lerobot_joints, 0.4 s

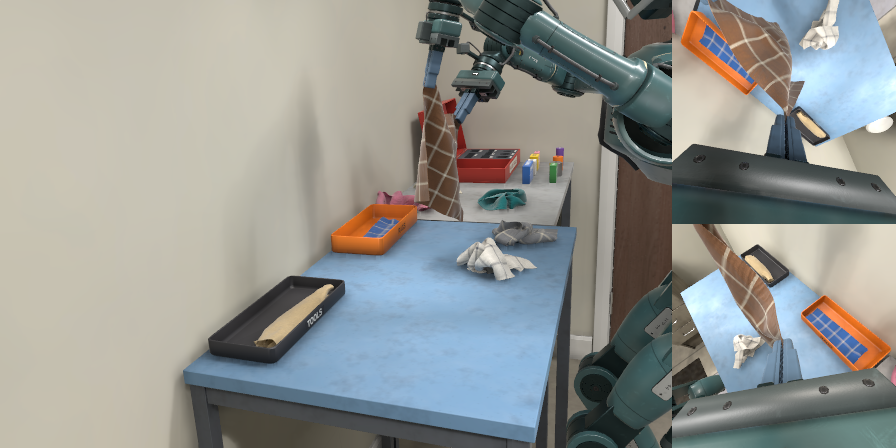R joints 88 52 -68 114 -84 64 0, 472 -92 302, 34 62 -71, 89 -46 3, 2. L joints 124 18 -93 78 106 -104 -87, 491 82 398, 22 12 -97, -55 83 -2, 2. Torso joints 372. Base. Camera 124 1398 499, 40 -87 -28, -92 -40 -7
{"right_j1.pos": 88.1, "right_j2.pos": 52.2, "right_j3.pos": -67.9, "right_j4.pos": 114.1, "right_j5.pos": -84.0, "right_j6.pos": 64.4, "right_j7.pos": 0.1, "right_grip.pos": 2, "left_j1.pos": 124.4, "left_j2.pos": 18.1, "left_j3.pos": -92.8, "left_j4.pos": 78.0, "left_j5.pos": 105.9, "left_j6.pos": -104.0, "left_j7.pos": -87.1, "left_grip.pos": 2, "t1.pos": 372.4, "forward.pos": 0.0, "left.pos": 0.0, "turn_left.pos": 0.0}

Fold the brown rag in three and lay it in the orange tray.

{"right_j1.pos": 94.8, "right_j2.pos": 46.8, "right_j3.pos": -68.8, "right_j4.pos": 105.6, "right_j5.pos": -79.9, "right_j6.pos": 78.7, "right_j7.pos": -10.6, "right_grip.pos": 0, "left_j1.pos": 123.0, "left_j2.pos": 18.7, "left_j3.pos": -93.3, "left_j4.pos": 77.6, "left_j5.pos": 108.1, "left_j6.pos": -102.2, "left_j7.pos": -70.6, "left_grip.pos": 0, "t1.pos": 372.1, "forward.pos": 0.0, "left.pos": 0.2, "turn_left.pos": 0.0}
